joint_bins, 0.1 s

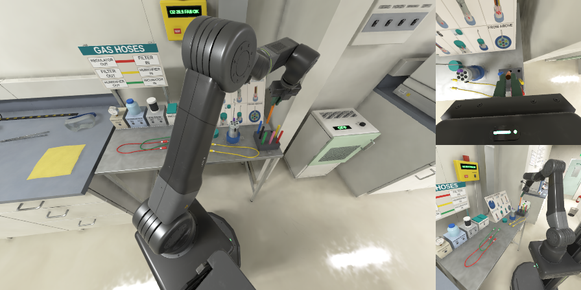R joints 83 42 53 15 71 -49, 132 -654 254, 27 -21 -94, -60 -80 0, 10. Torso joints 478. Base. Camera -115 -55 664, 46 -43 -78, -68 -73 0

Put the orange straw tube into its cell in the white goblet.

124 121 133 127 129 133 1 128 128 128 128
